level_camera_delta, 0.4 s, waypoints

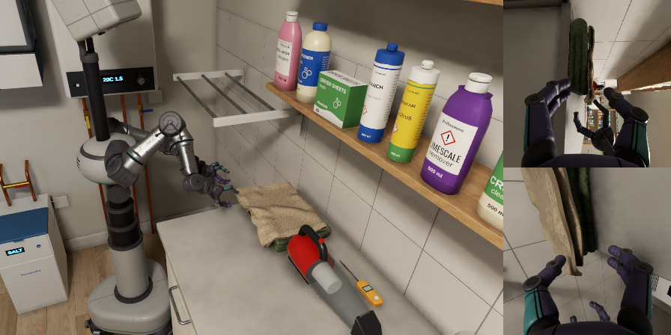R -27 795 1093, 80 53 28, -50 85 -17, 46, tips 0 -30 96, 8 28 97, -8 28 97. L -55 788 1231, 90 4 -43, -1 -99 -12, 36, tips 0 24 96, 8 -23 97, -8 -24 97. Camera 843, 3 51 86, 100 -6 0

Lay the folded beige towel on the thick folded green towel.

R460481461t500501500i500500500m500500500 L500500500500500500499t500500500i500500500m500499500
